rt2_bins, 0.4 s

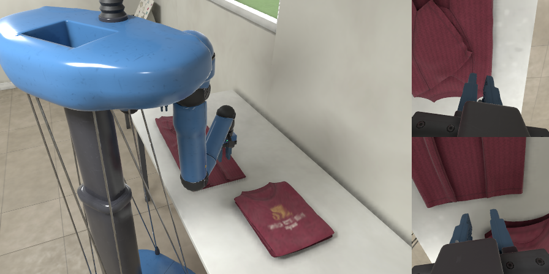R 405 -179 146, 0 0 -100, 82 -58 0, 32. L 615 303 152, 0 0 -100, -64 77 0, 14. Base. Camera -647 -686 1050, 72 41 -56, 50 -86 2

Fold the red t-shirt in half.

0 134 123 127 128 127 116 168 116 115 127 128 128 143 209 128 128 128
